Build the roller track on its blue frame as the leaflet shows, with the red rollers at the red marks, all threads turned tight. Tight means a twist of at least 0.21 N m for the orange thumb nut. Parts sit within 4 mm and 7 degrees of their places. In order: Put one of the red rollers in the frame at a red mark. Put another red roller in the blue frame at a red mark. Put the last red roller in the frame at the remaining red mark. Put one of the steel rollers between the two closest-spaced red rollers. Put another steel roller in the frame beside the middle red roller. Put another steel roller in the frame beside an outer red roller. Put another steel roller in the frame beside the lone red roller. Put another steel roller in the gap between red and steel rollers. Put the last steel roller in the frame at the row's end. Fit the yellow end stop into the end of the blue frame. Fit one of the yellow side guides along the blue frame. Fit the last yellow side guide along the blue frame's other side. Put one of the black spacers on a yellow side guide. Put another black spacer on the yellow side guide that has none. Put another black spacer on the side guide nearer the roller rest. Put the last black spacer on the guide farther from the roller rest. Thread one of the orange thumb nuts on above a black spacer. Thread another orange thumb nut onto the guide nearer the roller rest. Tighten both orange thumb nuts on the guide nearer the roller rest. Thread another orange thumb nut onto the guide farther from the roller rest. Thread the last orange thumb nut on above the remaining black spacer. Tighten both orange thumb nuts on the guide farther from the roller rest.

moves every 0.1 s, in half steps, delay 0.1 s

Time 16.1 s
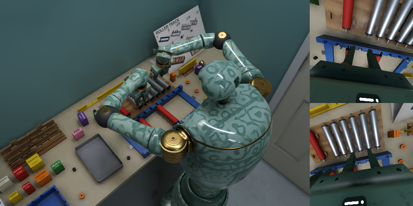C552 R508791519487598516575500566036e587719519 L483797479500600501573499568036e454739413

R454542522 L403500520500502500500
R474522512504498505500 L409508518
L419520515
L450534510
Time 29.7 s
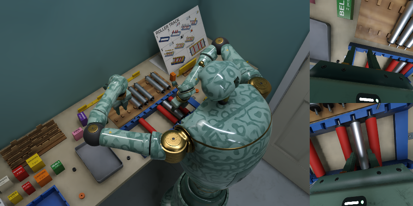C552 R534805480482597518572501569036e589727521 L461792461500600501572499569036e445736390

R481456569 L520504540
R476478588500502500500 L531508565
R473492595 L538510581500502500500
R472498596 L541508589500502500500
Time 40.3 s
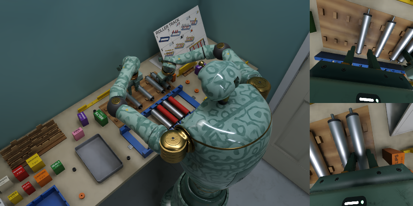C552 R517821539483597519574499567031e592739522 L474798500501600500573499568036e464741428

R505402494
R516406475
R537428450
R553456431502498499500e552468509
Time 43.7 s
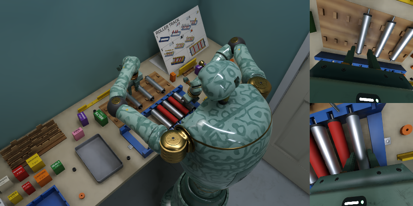C552 R551816494483597519573500569036e611732527 L474799500501600500573499568036e464741428

R488422511 L502534499
R472416523 L502530499
R450442540 L502516499
R432472556
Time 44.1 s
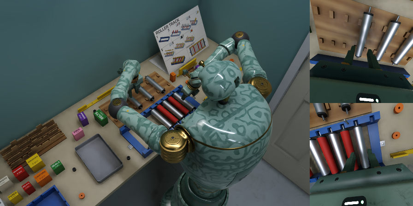C552 R547800498482597519573500569036e612722526 L475806500501600500573499568036e465745428

R422490566 L500500500
R421496568
R420498567
R420498567500502500500
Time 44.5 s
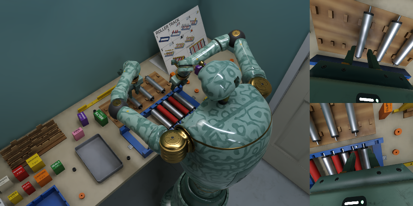C552 R532798510483597518573500569036e605722525 L475806500501600500573499568036e465745428

R422500566
R425500563
R436500555
R451500541
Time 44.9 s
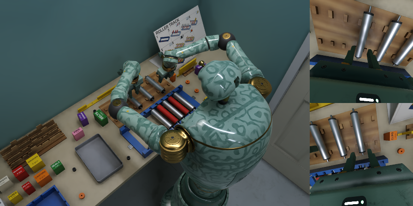C552 R515798525484597518573500568036e593724522 L475806500501600500573499568036e465745428

R474500522
hold
hold
R503500500501500502500
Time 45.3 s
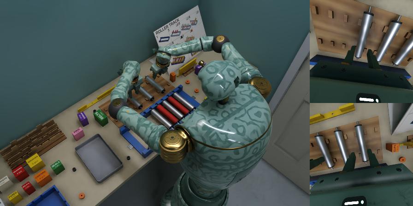C552 R508798530484597518573500568036e587726520 L475806500501600500573499568036e465745428

hold
hold
hold
L499522498
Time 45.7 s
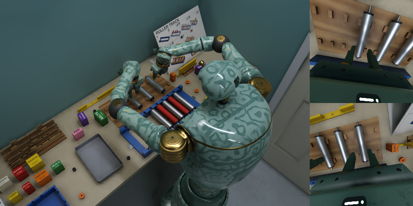C552 R508798531483597519573500568036e587726520 L475806500501600500573499568036e465745428

L499544498
L500550500
L500544500501502502500
L502542499
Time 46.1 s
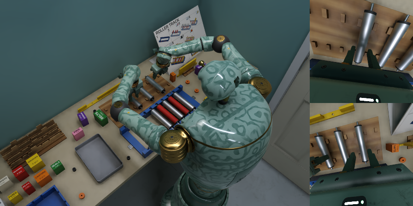C552 R508799531483597519573500568036e587726520 L474816500501600500574499568036e467751428

L502538499
L499522498
hold
hold
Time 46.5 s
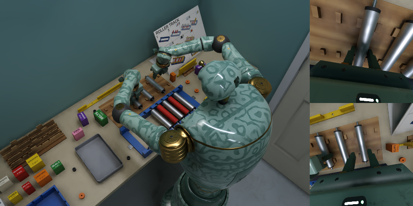C552 R508798531483597519573500568036e587726520 L474821500500600501574499567036e468754428

L502498499
L502498499500500500464
hold
hold
hold
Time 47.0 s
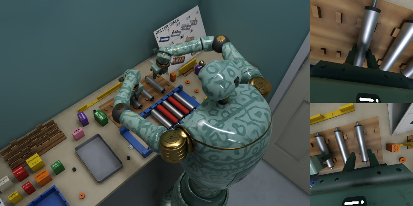C552 R508798531483597519573500568036e587726520 L474821500500600501574499567031e468754428

R499502498 L500494500
R499516498 L500470500
R500532500 L502438499
R500536500 L502412496
R500532500 L503400488
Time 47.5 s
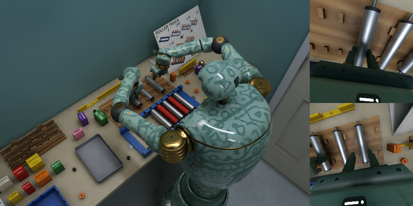C552 R508802531483597519573500568036e587728520 L474815500500600501574499567031e466750428

R500518500 L512416459
L522440429
L528468407499498498500
L531488397
